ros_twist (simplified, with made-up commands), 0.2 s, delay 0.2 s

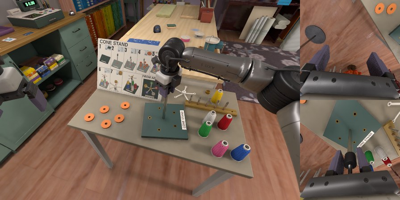R 595 -235 221, 0 0 -100, 36 -93 0, 34. L 556 217 337, 0 0 -100, 0 -100 0, 94. Base. Head -20 47. Camera 235 -27 603, 64 -23 -73, -34 -94 0

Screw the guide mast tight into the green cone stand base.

right_twist: {linear: {x: 0.000, y: 0.000, z: 0.000}, angular: {x: 0.00, y: 0.00, z: 0.01}}
right_gripper: {position: 0.022}
left_twist: {linear: {x: 0.000, y: 0.000, z: 0.000}, angular: {x: 0.00, y: 0.00, z: 0.00}}
left_gripper: {position: 0.094}
cmd_vel: {linear: {x: 0.000, y: 0.000}, angular: {z: 0.00}}
head: {pan: 0.00, tilt: 0.00}
